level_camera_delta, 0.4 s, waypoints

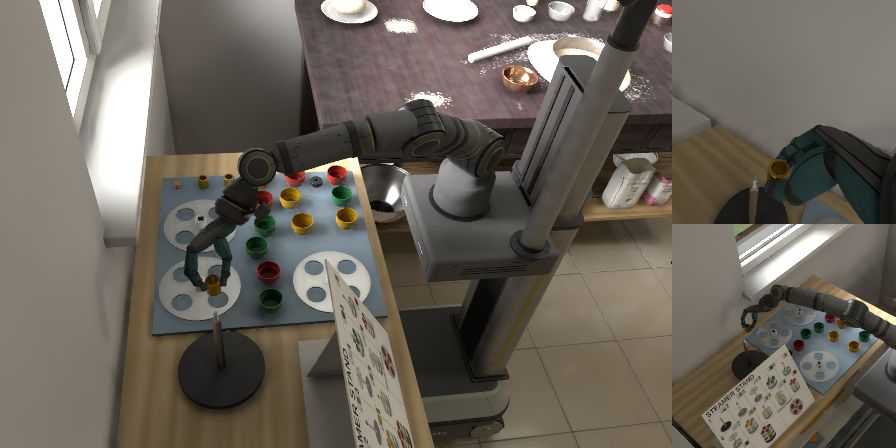R -151 853 664, 17 82 -54, -96 1 -29, 20, tips 13 23 104, 17 55 105, 4 56 105. Base. Camera 1095, 5 72 69, 100 -8 0

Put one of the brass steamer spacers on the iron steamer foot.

R507507471497500502485t501512496i500492498m500496499
